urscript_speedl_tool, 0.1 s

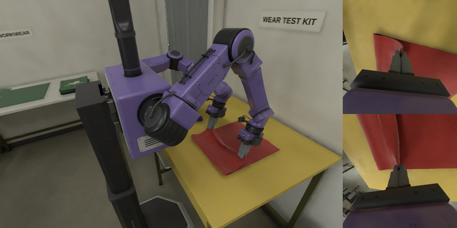R 272 601 578, -28 95 -13, 87 30 39, 4. L 174 601 801, -28 95 -12, 87 30 38, 6. Base. Camera 1502, -4 53 85, 100 8 0

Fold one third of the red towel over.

speedl(in_tool([0.000, 0.063, 0.036, 0.23, -0.01, 0.00]), a=5) # right
rq_move(249) # right
speedl(in_tool([0.001, 0.061, 0.037, 0.26, 0.02, 0.00]), a=5) # left
rq_move(235) # left
set_base([0.000, 0.000, 0.00])
